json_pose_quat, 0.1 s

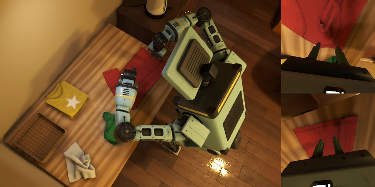R 495 -133 70, 0 0 -100, -100 1 0, 31. L 496 194 100, 0 0 -100, -100 0 0, 50. Base. Camera 233 669 1412, 13 -36 -92, -82 -56 10
{"right": {"position": [0.495, -0.133, 0.070], "rotation": [0.001, 0.702, -0.712, 0.000], "gripper": 0.031}, "left": {"position": [0.496, 0.194, 0.100], "rotation": [0.001, -0.706, 0.709, 0.000], "gripper": 0.050}, "base": [0.000, 0.000, 0.000]}

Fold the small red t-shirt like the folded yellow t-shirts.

{"right": {"position": [0.488, -0.134, 0.070], "gripper": 0.027}, "left": {"position": [0.499, 0.187, 0.098], "rotation": [0.001, -0.695, 0.719, 0.003], "gripper": 0.047}}
